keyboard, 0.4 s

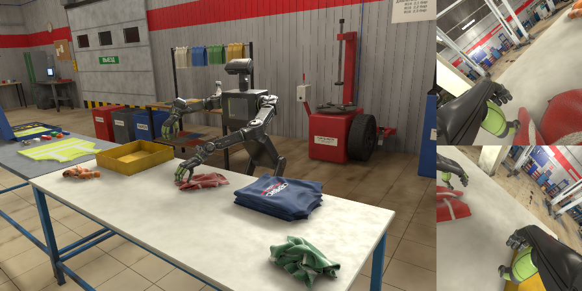R -326 524 1976, -1 100 0, -64 -1 -76, 45, tips 15 17 124, 21 77 125, 4 77 125, -13 77 122, -27 79 109. L -232 666 1600, -29 94 -17, 82 34 46, 45, tips 15 -17 124, 21 -77 125, 4 -77 125, -13 -78 121, -27 -79 109. Base. Camera 729, -2 29 96, 100 6 0

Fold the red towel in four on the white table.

L> d2 s1
